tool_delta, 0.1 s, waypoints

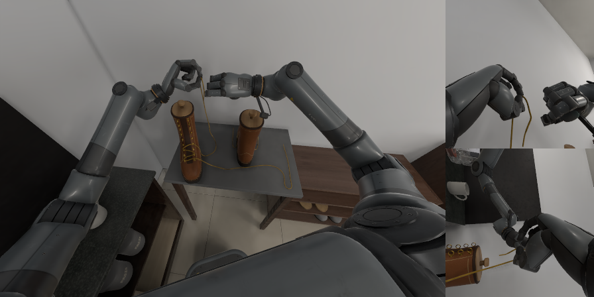R -42 258 461, -80 38 47, -60 -53 -60, 3, tips 17 32 107, 25 60 109, 6 44 75, -13 40 67. L -69 222 504, 97 17 19, -4 84 -55, 0, tips 17 -40 108, 24 -50 109, 6 -45 65, -13 -42 58. Base. Camera 631, 0 76 65, 100 0 0

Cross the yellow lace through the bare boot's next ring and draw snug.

R502500509500500500501t500500500i500500500m500500499r500500500 L493509494500500500500t501495498i500504498m500500500r500500500 B500500500
